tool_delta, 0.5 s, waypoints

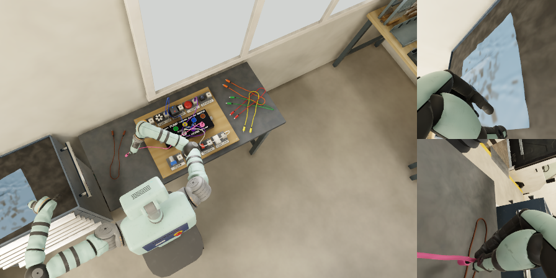R -315 1774 549, -35 93 13, -34 0 -94, 0, tips 9 35 106, 14 45 106, 6 37 56. L -723 1633 186, -10 97 -24, 93 0 -37, 10, tips 13 -24 104, 13 -56 105, 5 -36 62. Base. Camera 2694, 7 94 33, 100 -7 0

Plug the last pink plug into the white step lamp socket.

R543474548500500500500t504511497i502492497m500500501 L500500500500500500500t500500500i500500500m500500500 B500500500
